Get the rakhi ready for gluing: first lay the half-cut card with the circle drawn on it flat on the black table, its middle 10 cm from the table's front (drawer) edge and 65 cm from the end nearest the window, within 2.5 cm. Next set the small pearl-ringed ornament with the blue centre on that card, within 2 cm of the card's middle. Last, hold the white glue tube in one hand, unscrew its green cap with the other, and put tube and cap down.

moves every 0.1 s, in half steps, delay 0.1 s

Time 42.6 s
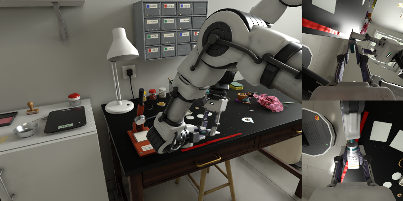C523 R552599402479596481432500574028e595480382 L542595392569535563525406525018e536508333

L500498498577540570500
L502498498577538570500
L502498498577538570500
L502498498575538568500
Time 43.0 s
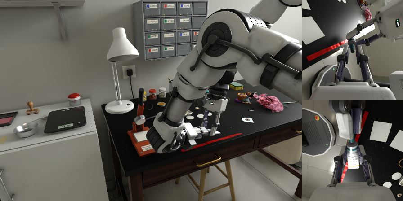C523 R552599402479596481432500574028e595480382 L542595392569535563566433465018e536508333

L500498498565534559500
L500498498551526546500
L500498498529514527500
hold
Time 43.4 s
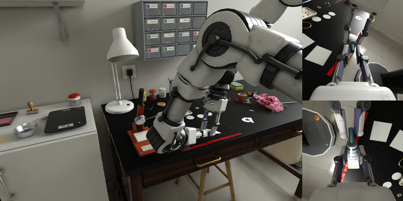C523 R552599402479596481432500574028e595480382 L542595392569535563571484431018e536508332

hold
L502498498500500500489
hold
hold
